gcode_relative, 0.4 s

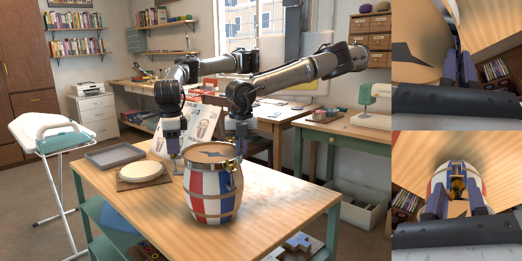R 704 -259 228, 0 0 -100, -85 -52 0, 33. L 632 -62 215, 0 0 -100, -35 94 0, 8. Base. Camera 1433 201 536, -85 -44 -29, -44 89 -7

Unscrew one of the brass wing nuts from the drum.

T1 G91 G1 X-0.3 Y0.8 Z-0.1 A0.0 B0.0 C-19.0 S0.5
T2 G91 G1 X0.0 Y0.0 Z0.0 A0.0 B0.0 C0.0 S0.1
